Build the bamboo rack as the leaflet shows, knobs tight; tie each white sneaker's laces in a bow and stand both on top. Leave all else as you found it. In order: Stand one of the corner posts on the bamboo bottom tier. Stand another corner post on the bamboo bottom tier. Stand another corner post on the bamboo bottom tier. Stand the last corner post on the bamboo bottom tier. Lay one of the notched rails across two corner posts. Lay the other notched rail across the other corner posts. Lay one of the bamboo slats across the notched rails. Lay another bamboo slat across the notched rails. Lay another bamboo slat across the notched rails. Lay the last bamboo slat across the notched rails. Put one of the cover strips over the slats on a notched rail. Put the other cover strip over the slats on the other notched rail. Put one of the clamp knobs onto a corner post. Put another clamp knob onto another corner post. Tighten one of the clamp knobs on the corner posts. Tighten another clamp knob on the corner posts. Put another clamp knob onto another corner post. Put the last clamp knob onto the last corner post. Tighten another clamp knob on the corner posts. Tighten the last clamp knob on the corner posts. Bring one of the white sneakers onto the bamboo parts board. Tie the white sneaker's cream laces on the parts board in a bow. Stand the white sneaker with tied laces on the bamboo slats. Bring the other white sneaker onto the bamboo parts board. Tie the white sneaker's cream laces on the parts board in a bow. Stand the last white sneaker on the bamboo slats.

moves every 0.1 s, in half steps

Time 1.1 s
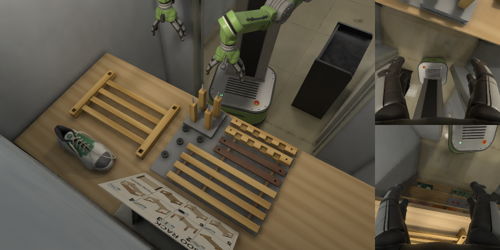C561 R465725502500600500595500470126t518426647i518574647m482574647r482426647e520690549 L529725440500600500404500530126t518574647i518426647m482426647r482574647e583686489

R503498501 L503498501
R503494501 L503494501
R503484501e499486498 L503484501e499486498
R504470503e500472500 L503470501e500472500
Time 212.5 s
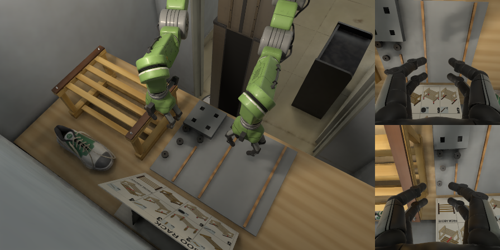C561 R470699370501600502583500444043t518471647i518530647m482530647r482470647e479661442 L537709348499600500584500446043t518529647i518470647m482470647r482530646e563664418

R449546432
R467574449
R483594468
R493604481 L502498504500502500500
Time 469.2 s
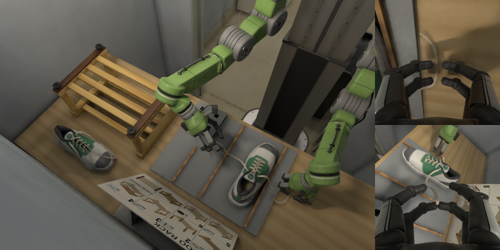C561 R514711349559571461488460409042t518473640i518531647m482507632r482493632e533671427 L585754319493600505585509448015t518515631i518485630m482485631r482516631e631702381

L497530504
L499522503
L501510502
hold
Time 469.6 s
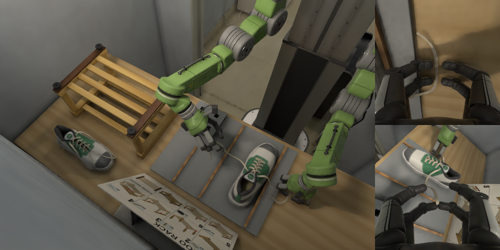C561 R515711349559571461488459409042t518473640i518531647m482507632r482493632e533671427 L585758319493600504585508447014t518515630i518485630m482485631r482515630e631703381

Lt500501501
hold
Lt500502501
Lt500496501i500505500m500505500r500496501
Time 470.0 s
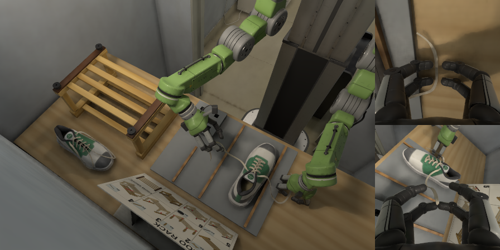C561 R514711349559571461488460409042t518473640i518531647m482507632r482493632e533671427 L585758319493600504585508447014t518515630i518485631m482485631r482515630e631703381

hold
Li500505500m500505500r500496501
Lt500497501i500505500m500505500r500496501
Li500505500m500505500r500496501
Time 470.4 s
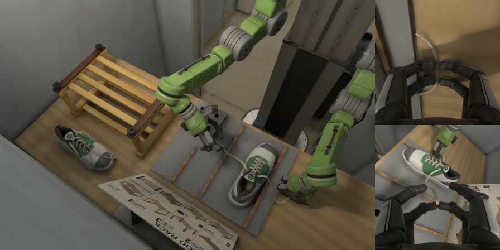C561 R515711349559571461488460409042t518473640i518531647m482507632r482493632e533671427 L585758319493600504585508447004t518510630i518490631m482490631r482510630e631703381

Lt500497501i500505500m500505500r500496501
Lt500497501i500505500m500505500r500496501
Lt500497501i500505500m500505500r500496501
Lt500496500i500506499m500506499r500495500
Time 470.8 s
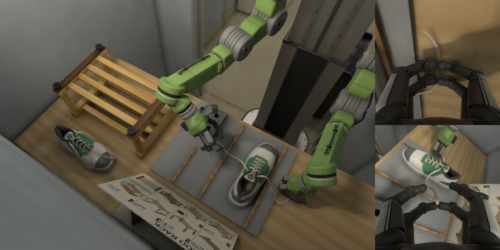C561 R514711349559571461488459409042t518473640i518531647m482507632r482493632e533671427 L585757319493600504585508447000t518507631i518494632m482494632r482507631e631703381

Lt500495500i500506499m500502499r500499500
Lt500496497i500507495m500507495r500494496
Lt500489492i500518487m500518487r500483488
Lt500483486i500526477m500527477r500474479
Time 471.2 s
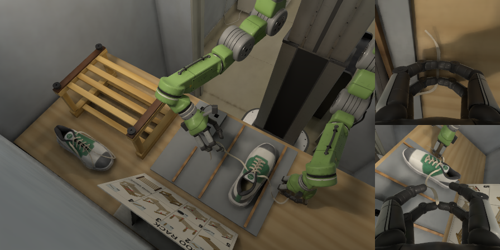C561 R514711349559571461488460409042t518473640i518531647m482507632r482493632e533671427 L585757319493600504585508447000t518507631i518495632m482494632r482507631e631703381

Lt500481485i500529475m500529475r500472477
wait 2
L502490504
L503474501
L504462498
